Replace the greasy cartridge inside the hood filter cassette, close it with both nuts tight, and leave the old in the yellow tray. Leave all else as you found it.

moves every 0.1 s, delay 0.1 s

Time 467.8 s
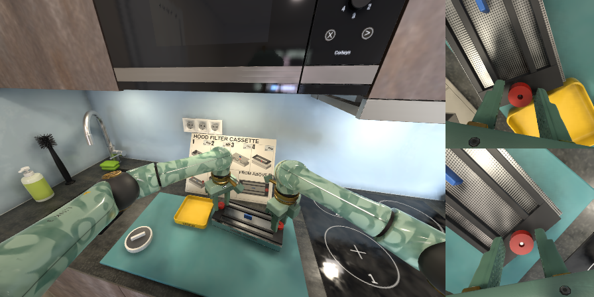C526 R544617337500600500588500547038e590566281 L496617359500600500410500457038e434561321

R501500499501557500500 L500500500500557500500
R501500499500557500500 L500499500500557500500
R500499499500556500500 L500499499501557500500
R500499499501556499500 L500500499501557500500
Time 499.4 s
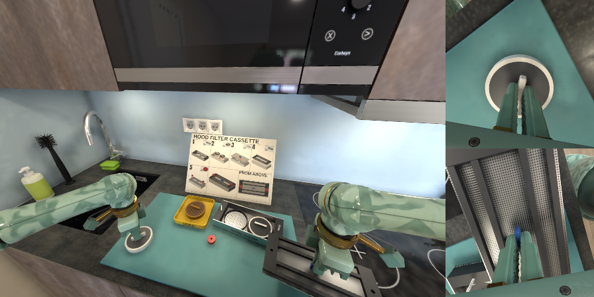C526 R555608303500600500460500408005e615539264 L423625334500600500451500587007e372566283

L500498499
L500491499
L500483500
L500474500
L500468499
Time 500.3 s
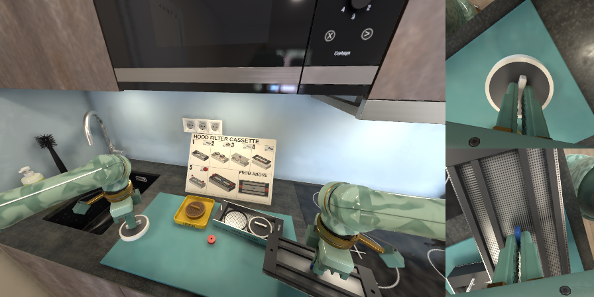C526 R555608303500600500460500408005e615539264 L423608334500600500450500587007e371559284

L500493499
hold
hold
hold
L510499502501503500500
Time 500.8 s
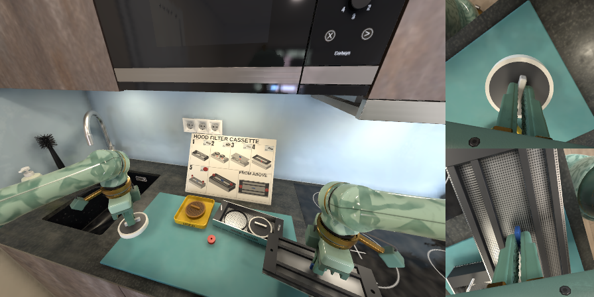C526 R555608303500600500460500408005e615539264 L423607334500600500450500587007e371559284

L521499504501506500500
L535499508500510500500e522520525
L544500510500513500500
L549500511500516500500
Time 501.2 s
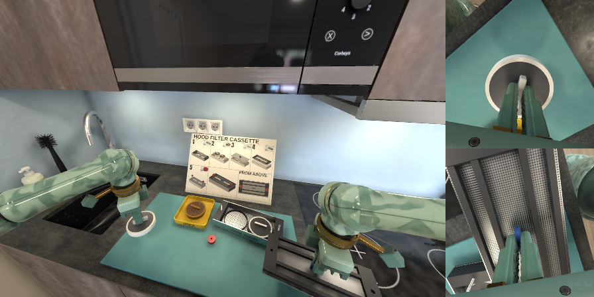C526 R555608303500600500460500408005e615539264 L431606336500600500458500591007e376563290

L551499511500516499500
L552499511500516499500
L552499511501516500500
L552499511501516500500e546512525
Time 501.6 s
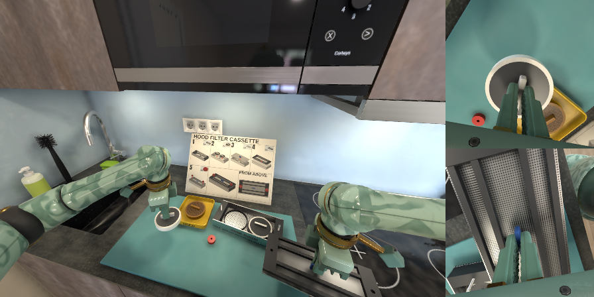C526 R555608303500600500460500408005e615539264 L455607341500600499483501598007e397570307

L552499512501516499500e548510522
L552500511500516499500e549507519
L552499511500516499500
L552500511501516499500e548499514
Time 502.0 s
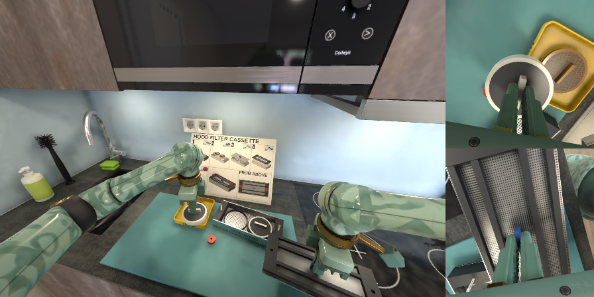C526 R555607303500600500460500408005e615539264 L474606345499600499503501600007e413572314

L551499511501516499500
L548499511501515499500
L545500510501514499500
L538503508501512499500
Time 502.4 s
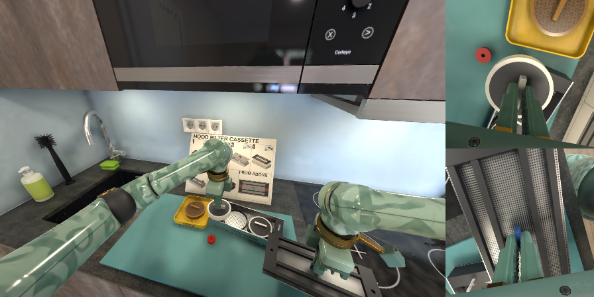C526 R555607303500600500460500408005e615539264 L496606350499600499526501596007e434571318

L531508506501510499500
L518514504
L507519502500502500500
L500517501
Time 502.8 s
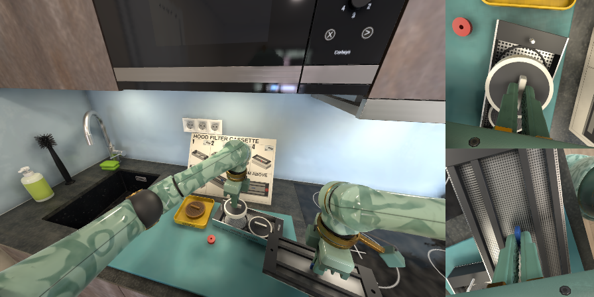C526 R555607303500600500460500408005e615539264 L509609353500600500540500592007e448573317

L499512499
hold
hold
L499500500
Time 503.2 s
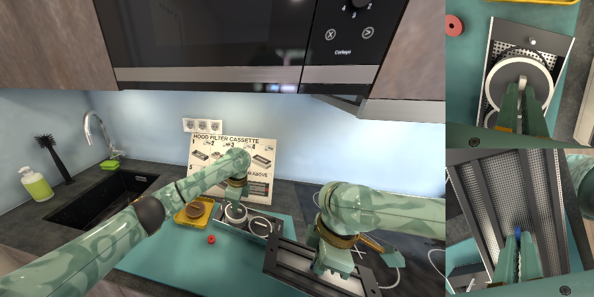C526 R555607303500600500460500408005e615539264 L509614353500600500540500592007e449576315

hold
L500501500
L500506500
L500513499e502511494
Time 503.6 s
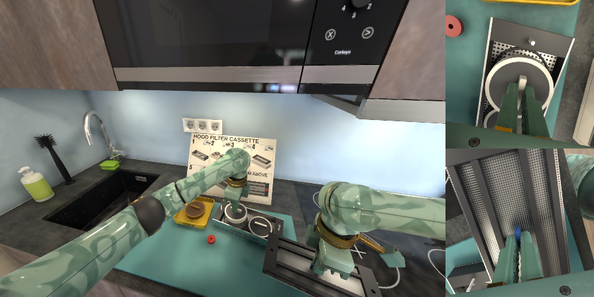C526 R555607303500600500460500408005e615539264 L509615353500600500540500592007e449576315

L500515499
L500513499
L500510500
L500508500
